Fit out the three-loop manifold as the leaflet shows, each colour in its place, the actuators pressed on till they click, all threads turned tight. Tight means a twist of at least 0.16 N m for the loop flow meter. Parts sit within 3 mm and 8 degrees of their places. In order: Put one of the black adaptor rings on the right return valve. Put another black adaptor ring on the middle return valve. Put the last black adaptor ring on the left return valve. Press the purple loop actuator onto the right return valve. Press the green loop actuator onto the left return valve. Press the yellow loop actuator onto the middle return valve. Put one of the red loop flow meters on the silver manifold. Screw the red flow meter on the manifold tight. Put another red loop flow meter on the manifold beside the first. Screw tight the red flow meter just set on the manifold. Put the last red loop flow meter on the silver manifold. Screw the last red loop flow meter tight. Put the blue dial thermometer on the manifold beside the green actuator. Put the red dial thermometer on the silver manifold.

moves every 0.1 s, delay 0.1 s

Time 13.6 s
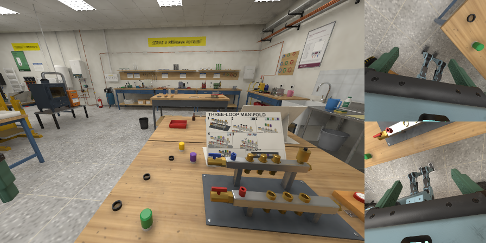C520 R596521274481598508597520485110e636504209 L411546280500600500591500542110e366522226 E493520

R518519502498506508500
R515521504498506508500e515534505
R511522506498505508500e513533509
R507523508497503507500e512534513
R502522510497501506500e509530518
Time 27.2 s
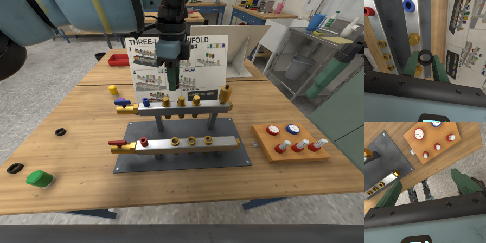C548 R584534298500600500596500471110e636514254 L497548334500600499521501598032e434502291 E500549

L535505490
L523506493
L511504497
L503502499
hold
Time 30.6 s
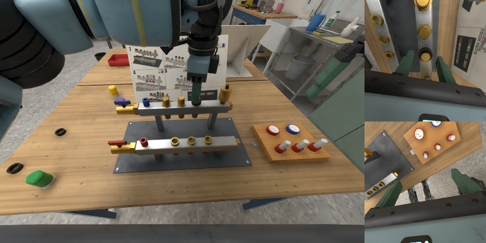C548 R584534298500600500596500471110e635514254 L511552329500600500521500598050e444504292 E500549

L448492499
L447497499
L448500499
L448500499
L447500499
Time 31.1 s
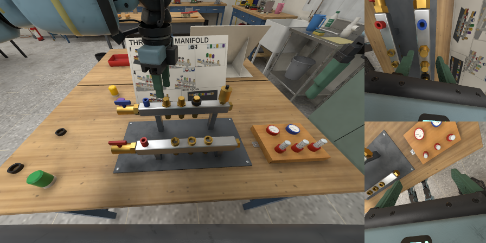C548 R584534298500600500596500471110e636515254 L484548329500600500521500598050e418502289 E500549

L447500499e460502484
L448502499e461504482
L448504499e463506481
L448506499
L448508498
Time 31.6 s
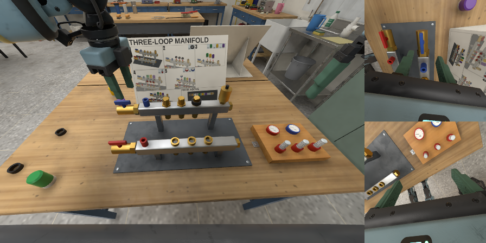C548 R584534298500600500596500471110e636514254 L455549328500600500521500598050e395504279 E500549

L449511498
L449513498
L450515498
L451517497e475513477
L451519497e477512476
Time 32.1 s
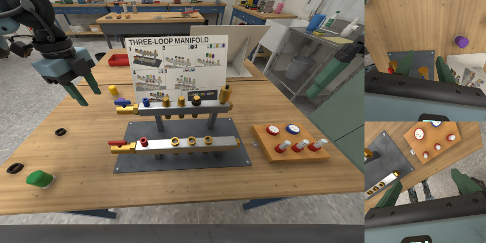C548 R584534298500600500596500471110e636514254 L426555327500600500521500598050e378512268 E500549

L452521497e479514477
L453524497
L454524497
L454525497
L455525497
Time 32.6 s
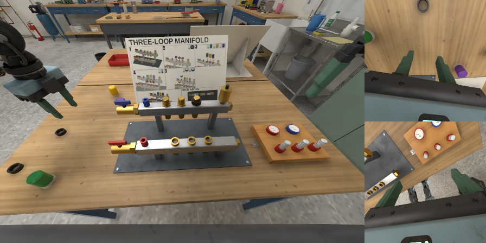C548 R584534298500600500596500471110e636514254 L399568325500600500521500598050e367521256 E500549

L456526497
L463524498
L474520498
L485513499
L495506500
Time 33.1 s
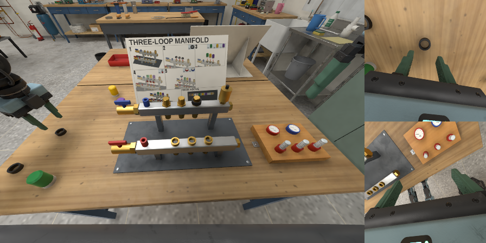C548 R584534298500600500596500471110e636514254 L378581323500600500521500598050e362528248 E500549

hold
hold
hold
L500507500e500499499
L500515500
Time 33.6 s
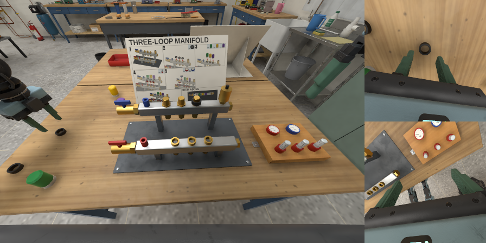C548 R584534298500600500596500471110e636514254 L377583323500600500521500598050e362528248 E500549

L500521500
L499524499
L499520499
L500514500
L500507500
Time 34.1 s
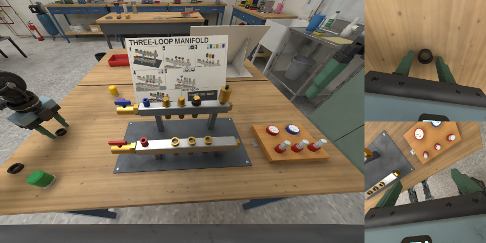C548 R584534298500600500596500471110e636515254 L377594323500600500521500598050e362531248 E500549

hold
hold
hold
L500499500500500500460
L500500500500500500460
L500500500500500500460
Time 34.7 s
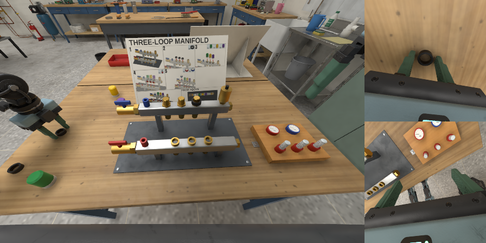C548 R584534298500600500596500471110e636515254 L377595323500600500521500598037e362531248 E500549

L500500500500500500468
hold
hold
L502494501
L505482502
L515472505
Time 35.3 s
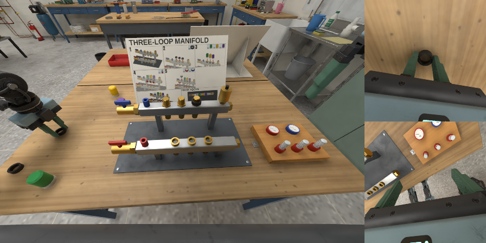C548 R584534298500600500596500471110e636515254 L377593323500600500521500598031e362531248 E500549

L528468508e508485513
L538467511
L543468512
L543471512
L544472513
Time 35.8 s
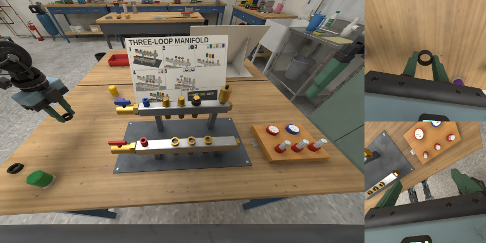C548 R584534298500600500596500471110e636514254 L395575329500600500521500598031e366524256 E500549

L544473513e521482524
L544473512
L545473511
L546475509
L548478508
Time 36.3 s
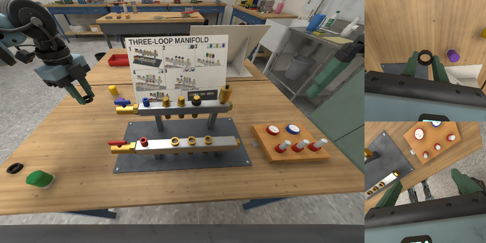C548 R584533298500600500596500471110e636514254 L420560335500600500521500598031e378515269 E500549

L550480506e530483520
L550483504
L551485501
L551488499
L552491497
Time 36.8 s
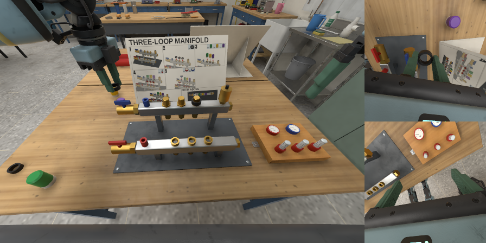C548 R584534298500600500596500471110e636514254 L448550337500600500521500598031e395507280 E500549

L553494494e534490513
L553497492e534490511
L553498491
L552500490
L552502489
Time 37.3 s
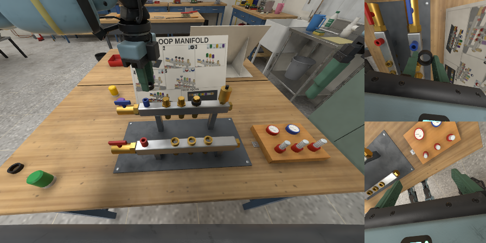C548 R584534298500600500596500471110e636514254 L477548334500600500521500598031e414503288 E500549

L551502490
L544504491
L532506493
L518506497
L507503499
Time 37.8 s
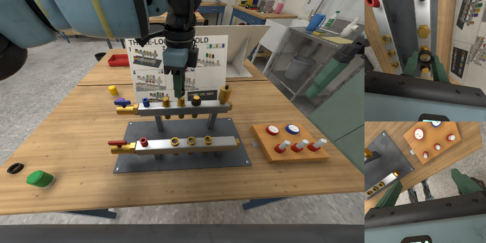C548 R584534298500600500596500471110e636514254 L500550329500600500521500598031e432503292 E500549

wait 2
L499500500
hold
L499500500
L499500500
L499500500
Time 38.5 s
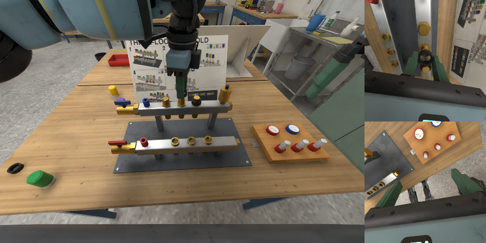C548 R584534298500600500596500471110e636514254 L501551329500600500521500598031e434503292 E500549

hold
hold
L499503500
L499506499e499498499
L499508499e499498499
L500508500e499502501
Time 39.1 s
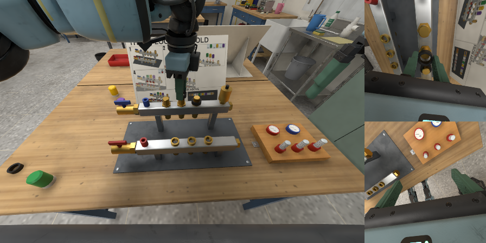C548 R584534298500600500596500471110e636514254 L500552329500600500521500598031e433503292 E500549

L500510500e498505502
L500511500
L500511500
L500509500
L500507500
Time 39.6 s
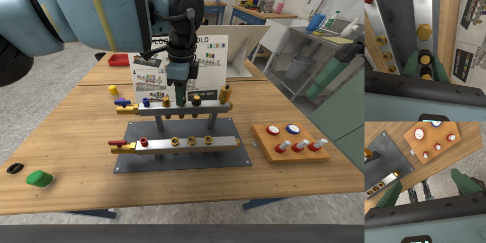C548 R584534298500600500596500471110e636514254 L500558329500600500521500598031e432505292 E500549

L500504500
L501502500
hold
hold
L500501500500500500519
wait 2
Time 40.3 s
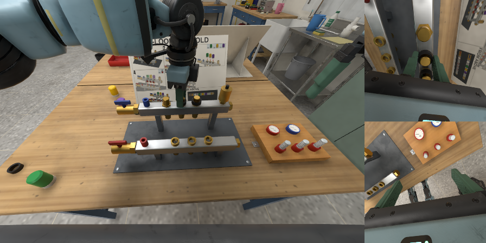C548 R584534298500600500596500471110e636514254 L500559329500600500521500598031e432506293 E500549

hold
L500498500
L500487500
L496476499
L479475493
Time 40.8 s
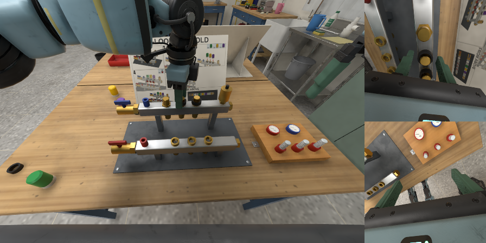C548 R584534298500600500596500471110e636514254 L500557329500600500521500598050e432505292 E500549

L461481487
L451489484
L448495483e450496484
L448499483e450499481
L449501483e452503479
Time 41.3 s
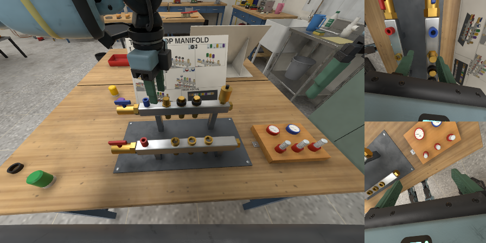C548 R584534298500600500596500471110e636514254 L480549322500600500521500598050e412501286 E500549

L448503484e454507477
L448504484e455510475
L448507484e457512473
L449509484e458515470
L449511484e462515468
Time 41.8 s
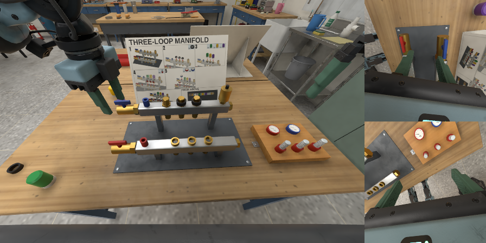C548 R584534298500600500596500471110e636514254 L452550313500600500521500598050e386505273 E500549

L449512484
L450513485
L450515485
L450516486
L451518486
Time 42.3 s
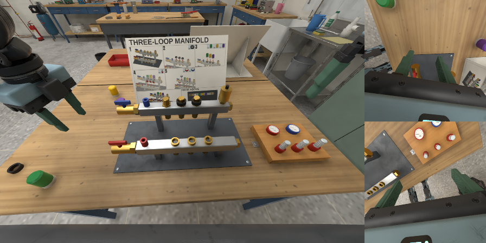C548 R584534298500600500596500471110e636514254 L424557304500600500521500598050e367516253 E500549

L451518486
L452518486
L451519485
L452518485
L452518486
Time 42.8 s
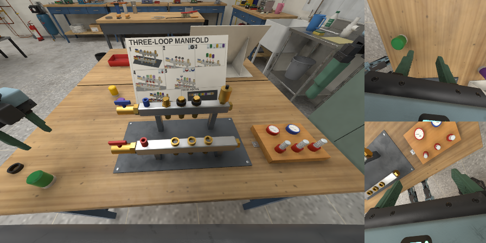C548 R584534298500600500596500471110e636514254 L396568296500600500521500598050e357529232 E500549

L451519487
L452520487
L456519487e500515474
L466518490e501513481
L478514494
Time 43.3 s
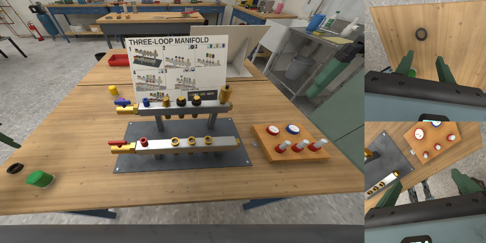C548 R584533298500600500596500471110e636514254 L370578288500600500521500598050e355538214 E500549

L489508497
hold
hold
hold
hold
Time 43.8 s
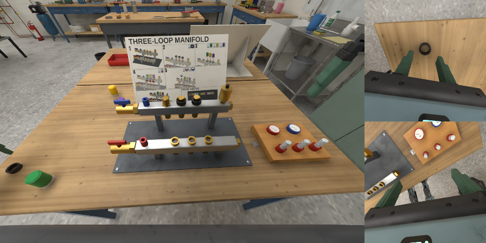C548 R584533298500600500596500471110e636514254 L364582286500600500521500598050e355540211 E500549

hold
hold
L501500501
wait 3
L500507499
L499516498
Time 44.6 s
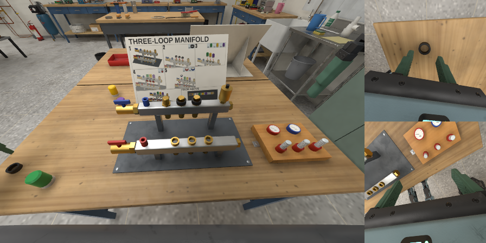C548 R584533298500600500596500471110e636514254 L364582287500600500521500598050e355540211 E500549

L498522498
L499524499
L500521500
L500515500
L500507500
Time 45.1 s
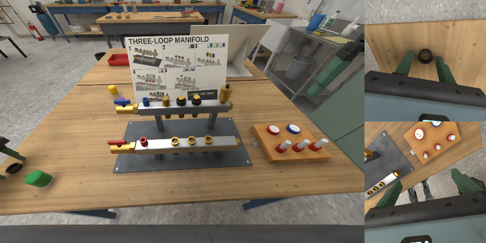C548 R584533298500600500596500471110e636514254 L364593286500600500521500598050e355540210 E500549

L500502500
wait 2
L500500500500500500460
L500500500500500500460
L500500500500500500460
L500500500500500500467
